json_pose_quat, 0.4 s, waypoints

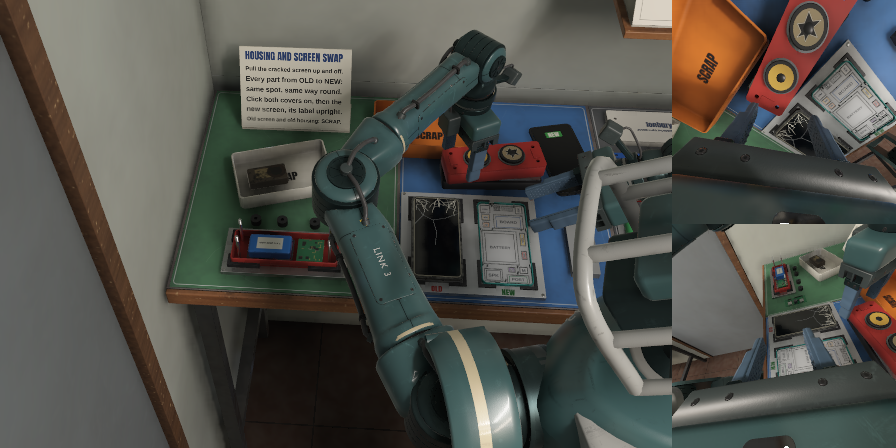R 365 4 148, 20 84 -51, 97 -23 -1, 52. L 540 61 84, 0 1 -100, -97 -23 0, 70. Base. Camera -308 417 1010, 62 -11 -77, -17 -98 0
{"right": {"position": [0.365, 0.004, 0.148], "rotation": [0.310, -0.682, -0.537, -0.388], "gripper": 0.052}, "left": {"position": [0.540, 0.061, 0.084], "rotation": [0.002, -0.785, 0.619, 0.002], "gripper": 0.070}, "base": [0.000, 0.000, 0.000]}

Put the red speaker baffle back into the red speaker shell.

{"left": {"position": [0.561, -0.030, 0.076], "rotation": [0.002, -0.686, 0.728, -0.001]}}
